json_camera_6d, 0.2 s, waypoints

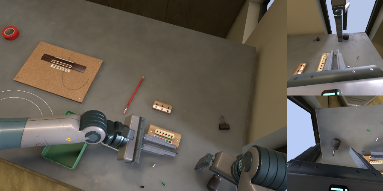R 227 251 637, -3 44 90, -86 -47 20, 128. L 84 173 666, 84 35 42, -15 89 -43, 12. Camera 716, 3 -43 -90
{"right": {"position": [0.227, 0.251, 0.637], "rotation": [-0.510, 0.767, -0.389, -0.860, -0.469, 0.201], "gripper": 0.128}, "left": {"position": [0.084, 0.173, 0.666], "rotation": [0.520, -0.302, -0.799, -0.151, 0.888, -0.434], "gripper": 0.012}}

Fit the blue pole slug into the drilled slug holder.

{"right": {"position": [0.227, 0.251, 0.637], "rotation": [-0.510, 0.768, -0.388, -0.860, -0.469, 0.201], "gripper": 0.128}, "left": {"position": [0.089, 0.177, 0.671], "rotation": [0.520, -0.302, -0.799, -0.150, 0.889, -0.433], "gripper": 0.012}}
